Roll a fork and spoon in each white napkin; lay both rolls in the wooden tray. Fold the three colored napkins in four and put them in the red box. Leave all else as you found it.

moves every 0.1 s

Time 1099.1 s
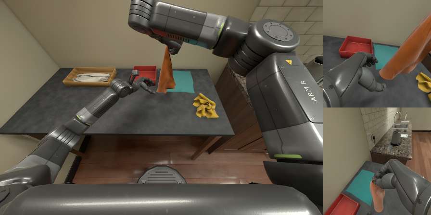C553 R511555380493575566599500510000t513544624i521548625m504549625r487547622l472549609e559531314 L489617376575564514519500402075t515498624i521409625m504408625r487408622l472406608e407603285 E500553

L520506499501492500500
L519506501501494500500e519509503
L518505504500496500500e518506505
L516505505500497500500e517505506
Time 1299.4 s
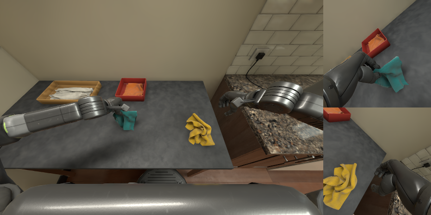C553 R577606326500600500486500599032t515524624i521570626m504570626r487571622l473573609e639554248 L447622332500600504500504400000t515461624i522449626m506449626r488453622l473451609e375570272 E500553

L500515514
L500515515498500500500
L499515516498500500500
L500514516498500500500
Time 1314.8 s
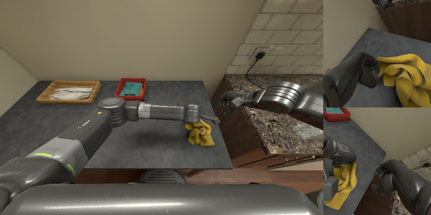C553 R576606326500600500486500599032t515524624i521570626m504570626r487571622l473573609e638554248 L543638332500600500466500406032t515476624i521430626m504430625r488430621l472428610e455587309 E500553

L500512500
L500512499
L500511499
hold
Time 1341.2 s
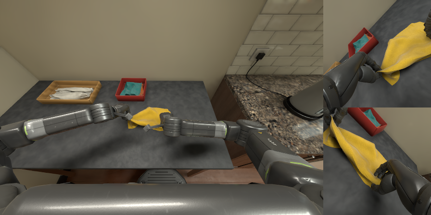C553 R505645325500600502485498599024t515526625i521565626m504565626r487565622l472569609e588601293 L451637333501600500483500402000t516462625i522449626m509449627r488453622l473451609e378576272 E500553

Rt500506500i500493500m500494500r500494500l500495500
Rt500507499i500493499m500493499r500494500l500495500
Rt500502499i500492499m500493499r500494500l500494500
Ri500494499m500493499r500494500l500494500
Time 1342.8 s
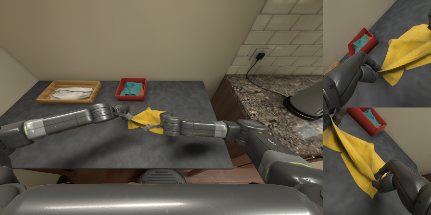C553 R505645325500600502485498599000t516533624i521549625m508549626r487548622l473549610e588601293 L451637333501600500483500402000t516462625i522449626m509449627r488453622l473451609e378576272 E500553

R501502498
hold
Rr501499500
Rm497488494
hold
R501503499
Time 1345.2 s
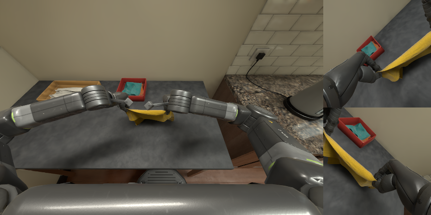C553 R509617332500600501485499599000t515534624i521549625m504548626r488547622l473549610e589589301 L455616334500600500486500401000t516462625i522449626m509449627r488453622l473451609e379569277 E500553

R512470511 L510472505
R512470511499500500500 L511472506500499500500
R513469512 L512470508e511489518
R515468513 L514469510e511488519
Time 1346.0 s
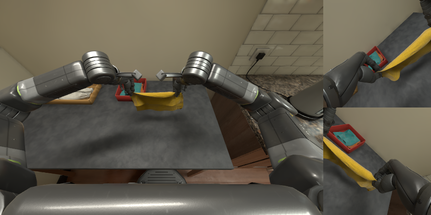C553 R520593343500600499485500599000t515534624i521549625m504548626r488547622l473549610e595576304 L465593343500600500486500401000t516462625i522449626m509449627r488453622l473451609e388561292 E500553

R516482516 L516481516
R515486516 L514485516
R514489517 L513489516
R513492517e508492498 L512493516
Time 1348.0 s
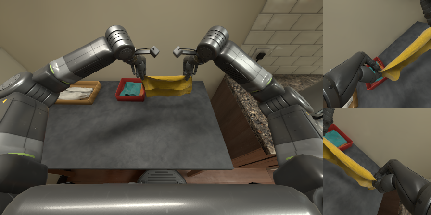C553 R533586363500600500485500599000t515534624i521549625m504548626r488547622l473549610e600569303 L478586363500600500486500401000t516462625i522449626m509449627r488453622l473451609e405558305 E500553

hold
hold
hold
hold
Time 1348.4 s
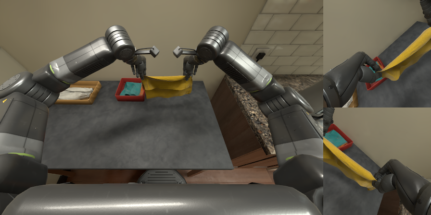C553 R533586363500600500485500599000t515534624i521549625m504548626r488547622l473549610e600569303 L478586363500600500486500401000t516462625i522449626m509449627r488453622l473451609e405558305 E500553

hold
hold
hold
hold
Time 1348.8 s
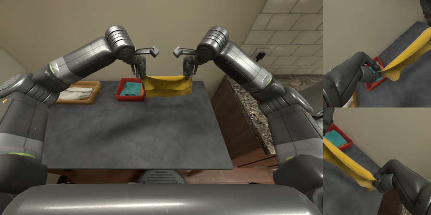C553 R533586363500600500485500599000t515534624i521549625m504548626r488547622l473549610e600569303 L478586363500600500486500401000t516462625i522449626m509449627r488453622l473451609e405558305 E500553

hold
hold
hold
hold
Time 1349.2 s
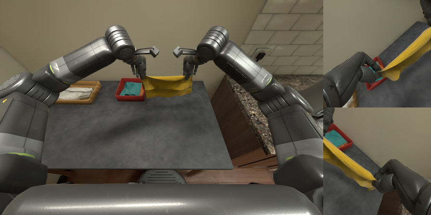C553 R533586363500600500485500599000t515534624i521549625m504548626r488547622l473549610e600569303 L478586363500600500486500401000t516462625i522449626m509449627r488453622l473451609e405558305 E500553

hold
hold
hold
R500506500 L500506500
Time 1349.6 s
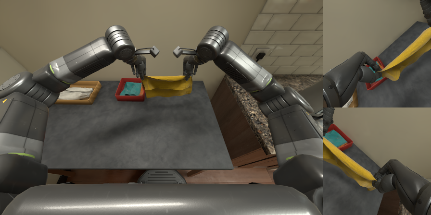C553 R533586363500600500485500599000t515534624i521549625m504548626r488547622l473549610e600569303 L478586363500600500486500401000t516462625i522449626m509449627r488453622l473451609e405558305 E500553

R499513500 L500513500
R499518501 L499518500
R499518501 L498518501
R499518500 L498518501e496506497
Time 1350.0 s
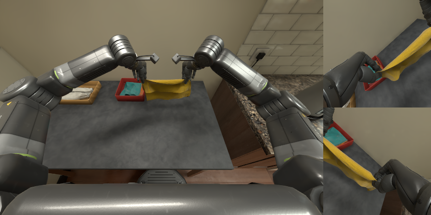C553 R532592364500600500485500599000t515534624i521549625m504548626r488547622l473549610e600573302 L477592364500600500486500401000t516462625i522449626m509449627r488453622l473451609e404561304 E500553

R499519499 L499519500
R499519499 L499518499
R499518500 L499518499
R498519500 L498519499
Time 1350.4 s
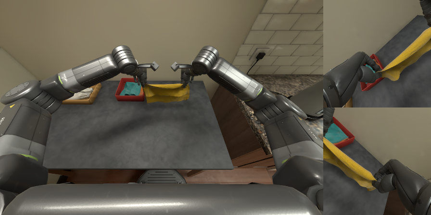C553 R532601364500600500485500599000t515534624i521549625m504548626r488547622l473549610e600576301 L477601364500600500486500401000t516462625i522449626m509449627r488453622l473451609e404564304 E500553

R498519500 L497519499
R497519499 L497519499
R498518498 L497519498
R497518493e502506496 L497518494
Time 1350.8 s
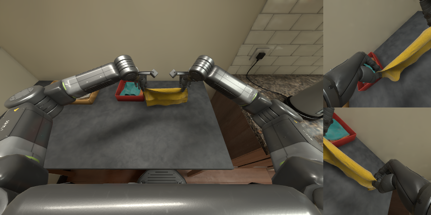C553 R531609364500600500485500599000t515534624i521549625m504548626r488547622l473549610e600580299 L476609364500600500486500401000t516462625i522449626m509449627r488453622l473451609e403568302 E500553

R497518488 L497518488
R496517481 L496516481
R496517475 L495517475
R496516472 L495516472
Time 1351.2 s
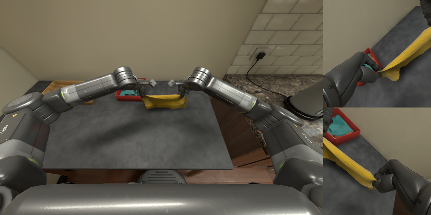C553 R529616357500600500485500599000t515534624i521549625m504548626r488547622l473549610e602584296 L474616356500600500486500401000t516462625i522449626m509449627r488453622l473451609e399572299 E500553

R496516472 L496516472
R495516474 L496516474e489506489
R496516476 L496517475
R496516476 L495516476
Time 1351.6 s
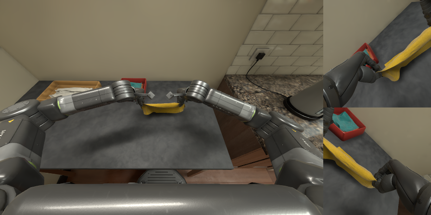C553 R528622348500600500485500599000t515534624i521549625m504548626r488547622l473549610e603588293 L473622348500600500487500401000t515462625i522449626m509449627r488453622l473451609e395575294 E500553

R496516475 L496516476
R496515476 L496515476
R497514478 L497514477
R497514478 L497514478
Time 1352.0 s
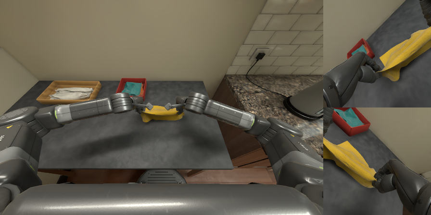C553 R526629338500600500485500599000t515534624i521549625m504548626r488547622l473549610e604592289 L471629338500600500486500401000t515462625i522449626m509449627r488453622l473451609e392579290 E500553

R498514479 L497514479
R498513480 L498513480
R498513481e502506493 L498512481
R498512481e502505494 L498512482
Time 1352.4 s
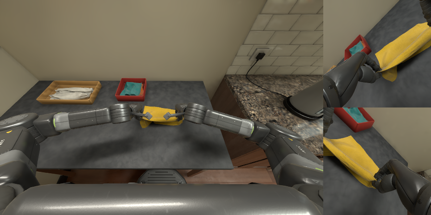C553 R525635331500600500485500599000t515534624i521549625m504548626r488547622l473549610e605596285 L470634330500600500486500401000t515462625i522449626m509449627r488453622l473451609e390582286 E500553

R499511482 L498511482
R499510483 L499510483e496503494
R500509484 L499508484
R500508484 L500508484
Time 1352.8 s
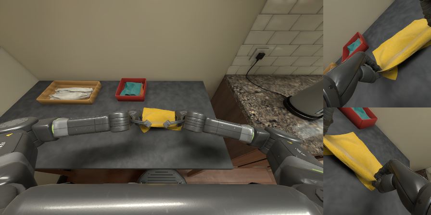C553 R525639324500600500485500599000t515534624i521549625m504548626r488547622l473549610e606598283 L470638324500600500486500401000t515462625i522449626m509449627r488453622l473451609e389584284 E500553

R500507485 L500508484
R500506485 L500507484
R500506486 L500505486
R500504490 L500503490
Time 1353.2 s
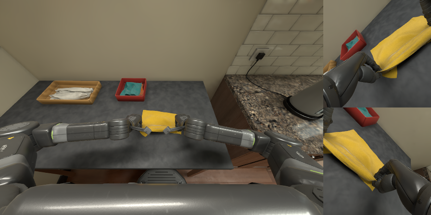C553 R525642319500600500485500599000t515534624i521549625m504548626r488547622l473549610e607600280 L470641318500600500486500401000t515462625i522449626m509449627r488453622l473451609e388586281 E500553

hold
hold
R501499500
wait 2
L501499500
hold
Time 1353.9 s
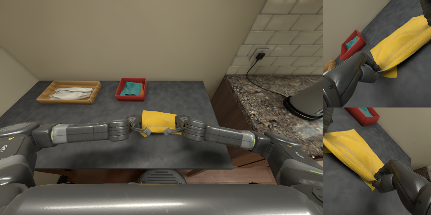C553 R525642318500600500485500599000t515534624i521549625m504548626r488547622l473549610e607601279 L470641318500600500486500401000t515462625i522449626m509449627r488453622l473451609e388586281 E500553

L501500501
hold
L500499500
hold
hold
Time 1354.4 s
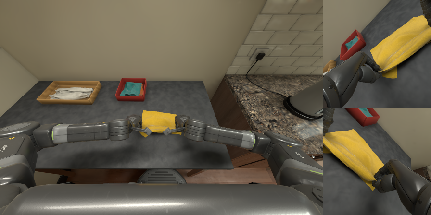C553 R525642319500600500485500599000t515534624i521549625m504548626r488547622l473549610e607601279 L470641318500600500486500401000t515462625i522449626m509449627r488453622l473451609e388587281 E500553

hold
Rt503532486i498483491m501492495r500502500l499502500 Lt504467484i497519491m496510494r499498500l499498501
Rt501515495i500498498m500505499r499512501l498511501 Lt501486493i499501498m496498497r499488501l497490502
Rt500495500i500517501m500515500r499521500l497520501 Lt500509499i499485500m497484499r499479501l499482501
Rt499486501i500521501m501518500r500522500l500521500 Lt500518500i499480500m499480499r500478500l500480500
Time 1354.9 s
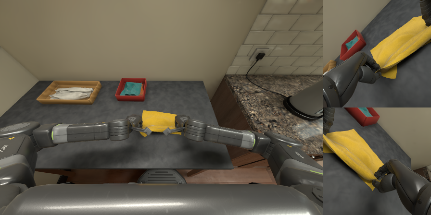C553 R525642319500600500485500599002t516536624i522552626m504553626r487555622l471556610e607601279 L470641318500600500486500401000t515460624i522447626m504446626r487446622l471444610e388587281 E500553

Rt499482501i499522499m501515499r501514499l501512499 Lt500521501i499480499m500482499l501488499
Rt500490500i500510499m500511499l502507499 Lt500512501i500490500m500492500r501493499l501492499
Rt500497500m500505500 Lt500503500i500497500l501495499
Ri500499500
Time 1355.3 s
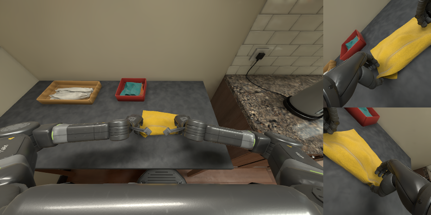C553 R525642319500600500485500599037t515521624i521574625m504572625r488573621l472574610e607601279 L470641318500600500487500401038t515480624i521427625m504427625r487427621l472427609e388586281 E500553

Li500501500
hold
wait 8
R500492500 L500492500
R500484500 L500485500
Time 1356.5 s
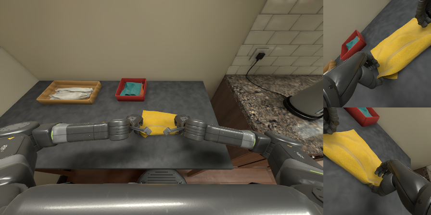C553 R525641318500600500485500599037t515521625i521573625m504572625r488573621l472575610e607600279 L470641318500600500486500401037t515479624i521428626m504427625r488427621l472425609e388586281 E500553

R501479500 L500480500
R501480500 L501481501
R502484501 L501484501
R502487503500501500500 L502487503500501500500
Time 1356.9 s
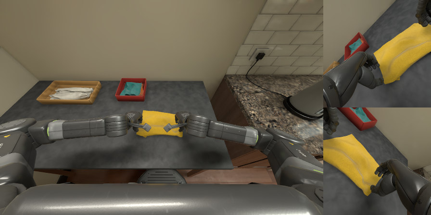C553 R526633319500600500485500599037t515521625i521573625m504572625r488573621l472575610e607598282 L470633319500600500486500401037t515479624i521428626m504427625r488427621l472425609e388584283 E500553

R503490505e501493506 L503490507500502500500e501492507
R504492509500502500500 L505492513500502500500
R506494513499502500500 L507494521500503500500
R508495517499502500500 L509495528500503500500
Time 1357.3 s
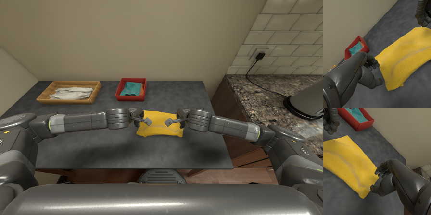C553 R527630323500600499488501599037t515521625i521573625m504572625r488573621l472575610e607596284 L472630325500600500483500401037t515479624i521428626m504427625r488427621l472425609e389581286 E500553

R508496519500502500500 L509496531500503500500
R507497519500502500500 L510497530500503500500
R506500517500502500500 L508499526
R505502515500502500500 L507502522501502500500
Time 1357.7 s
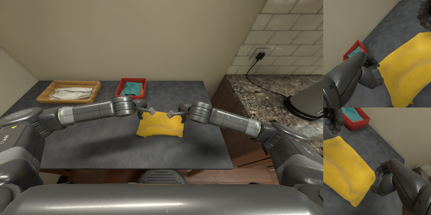C553 R530630330500600499491501600037t515521625i521573625m504572625r488573621l472575610e608594284 L475630336500600499480499402037t515479624i521428626m504427625r488427621l472425609e393580290 E500553

R504506513500502500500 L505506519501502499500e506499506
R503509512500502500500 L505509516
R503511510 L504511514500501500500
R503513510500501500500 L504513512500502500500
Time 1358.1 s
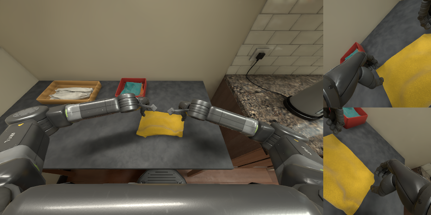C553 R531634335500600499493501600037t515521625i521573625m504572625r488573621l472575610e608594284 L477634343500600499477499403037t515479624i521428626m504427625r488427621l472425609e396581293 E500553

R502513509500501500500 L503513510
R501513507 L502512509501501500500
R501508504501501500500 L502508505
hold
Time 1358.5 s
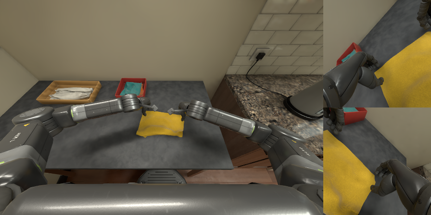C553 R532638338500600499494501600037t515521625i521573625m504572625r488573621l472575610e607596283 L478638346500600500476500403037t515479624i521428626m504427625r488427621l472425609e398583293 E500553

hold
hold
hold
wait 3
R498502499 L500502499
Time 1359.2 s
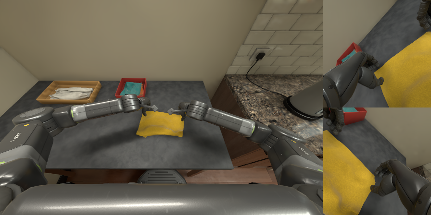C553 R532638338500600499494501600037t515521625i521573625m504572625r488573621l472575610e607596283 L478638346500600500476500403037t515479624i521428626m504427625r488427621l472425609e398583293 E500553

R497506499 L499506499
R496510499 L499509498
R496510499e496502502 L499510498
R496510500 L500509498
